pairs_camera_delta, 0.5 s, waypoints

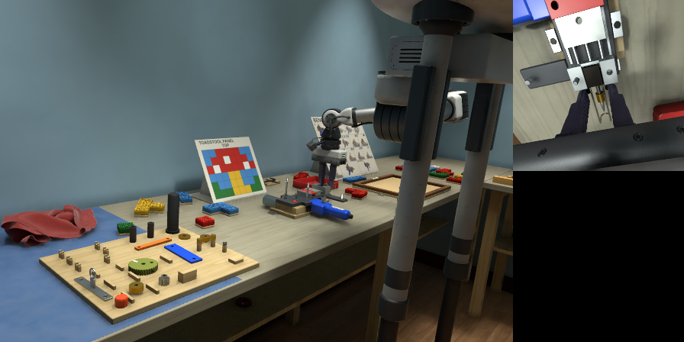R 241 41 1468, -7 98 20, -73 -19 66, 27. Base. Camera 397, 7 -98 -20

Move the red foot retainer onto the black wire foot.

position x=-5 y=-50 z=-21 grip=+40 | base forward=+0 left=+0 turn_left=+0.0
